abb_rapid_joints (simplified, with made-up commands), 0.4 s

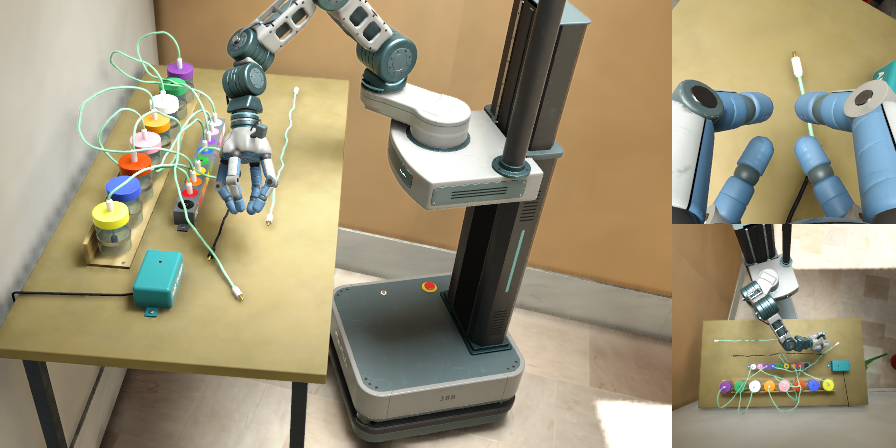R joints 47 -64 36 100 -42 17 73, 562 220 132, 10 69 -71, 85 -43 -30, 30, tips 0 -24 157, 24 0 158, 0 25 158, -25 0 157. Torso joints 581. Base. Camera 734 1453 1049, -23 -76 -61, -97 24 6
MoveAbsJ [47.2,-63.9,35.7,99.9,-41.7,17.0,72.8], v10, fine, tool0;
g_MoveTo 30.4;
Set_thumb [0.0,-24.4,157.5];
Set_index [24.4,0.0,157.7];
Set_middle [0.0,25.0,157.6];
Set_ring [-25.1,0.0,157.1];
Set_torso [580.7];
Set_base [0.0,0.0,0.0];

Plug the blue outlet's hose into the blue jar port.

MoveAbsJ [32.3,-49.1,55.4,82.7,-51.4,14.2,86.0], v300, fine, tool0;
g_MoveTo 30.6;
Set_thumb [0.0,-25.0,157.9];
Set_index [25.1,0.0,157.5];
Set_middle [0.0,24.9,157.6];
Set_ring [-25.7,0.0,157.8];
